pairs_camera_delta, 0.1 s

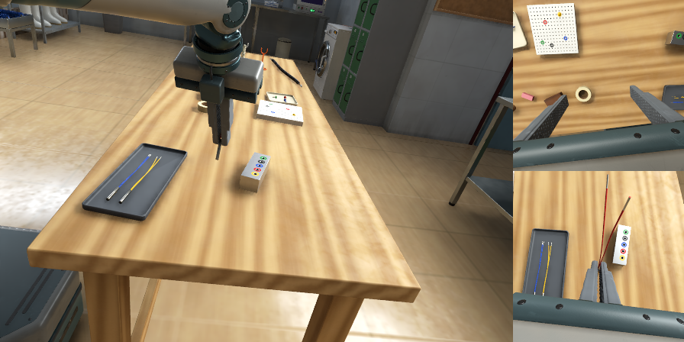R -65 -65 638, -6 59 81, 97 22 -10, 5. L -63 -335 929, -16 86 48, 3 49 -87, 128. Camera 381, 16 -86 -48

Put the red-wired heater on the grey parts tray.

R: position x=-46 y=+8 z=-21 rotation rx=-12.0 ry=-4.4 rz=+0.7 grip=+2 | L: position x=+0 y=+0 z=+0 rotation rx=+0.0 ry=+0.1 rz=-0.1
